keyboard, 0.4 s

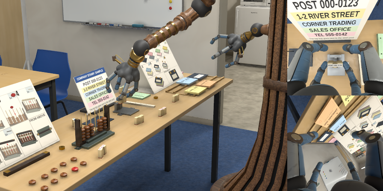R 460 570 2720, -66 59 47, -51 -81 29, 149, tips 0 -84 178, 84 0 179, 0 84 179, -84 0 179. L -139 674 2265, -44 87 22, -15 -31 94, 76, tips 0 47 178, 45 0 178, 2 -49 179, -49 2 179. Base. Camera 772, 0 29 96, 100 1 0

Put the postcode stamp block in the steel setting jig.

L> a7 f1 w5 k2 l2 x4
